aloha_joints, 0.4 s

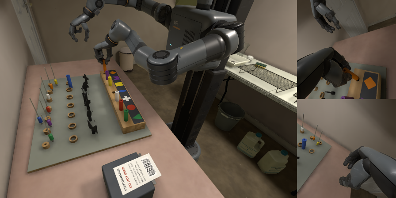R joints 27 96 -21 102 -98 59 -153, 558 -368 1021, 0 1 -100, 99 -10 0, 34, tips 16 21 123, 26 72 124, 6 73 125, -13 40 67. L joints 73 22 -75 107 42 -67 58, 467 -206 944, 3 -2 -100, -69 72 -4, 6, tips 17 -34 122, 25 -59 125, 6 -55 123, -14 -43 56. Torso joints 625. Base. Camera 621 606 1315, -40 -69 -60, -90 43 10
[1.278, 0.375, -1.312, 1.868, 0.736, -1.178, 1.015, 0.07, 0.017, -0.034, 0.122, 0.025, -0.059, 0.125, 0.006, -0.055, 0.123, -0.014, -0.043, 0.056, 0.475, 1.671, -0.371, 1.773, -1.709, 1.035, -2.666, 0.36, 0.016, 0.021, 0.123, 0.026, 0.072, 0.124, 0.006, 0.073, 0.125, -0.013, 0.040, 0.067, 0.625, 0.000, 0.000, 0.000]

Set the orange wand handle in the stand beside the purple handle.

[1.263, 0.385, -1.312, 1.874, 0.722, -1.162, 1.017, 0.00, 0.020, -0.057, 0.113, 0.024, -0.042, 0.118, 0.006, -0.044, 0.117, -0.014, -0.044, 0.056, 0.477, 1.670, -0.372, 1.774, -1.711, 1.037, -2.665, 0.36, 0.017, 0.021, 0.123, 0.026, 0.072, 0.124, 0.006, 0.073, 0.125, -0.013, 0.040, 0.067, 0.625, 0.000, 0.000, 0.000]
